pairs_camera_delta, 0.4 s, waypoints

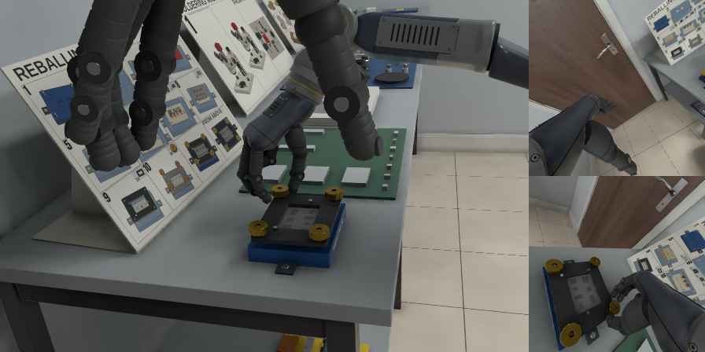R 21 18 784, 9 91 41, -93 23 -30, 30, tips 14 25 124, 24 69 126, 7 69 126, -10 40 66, -22 39 60. L -12 -21 262, 10 91 41, 95 3 -30, 96, tips 15 12 123, 21 -106 124, 4 -106 125, -13 -107 122, -28 -104 102. Base. Camera 390, -9 -91 -41

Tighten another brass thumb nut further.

R: position x=+1 y=+1 z=+1 rotation rx=+0.0 ry=+0.5 rz=+0.1 grip=-10 thumb thumb_x=+0 thumb_y=+2 thumb_z=+0 index index_x=+0 index_y=-10 index_z=+0 middle middle_x=+0 middle_y=-10 middle_z=+0 ring ring_x=+0 ring_y=+0 ring_z=+0 little little_x=+0 little_y=+0 little_z=+0 | L: position x=+0 y=+0 z=+0 | base forward=+0 left=+0 turn_left=+0.0
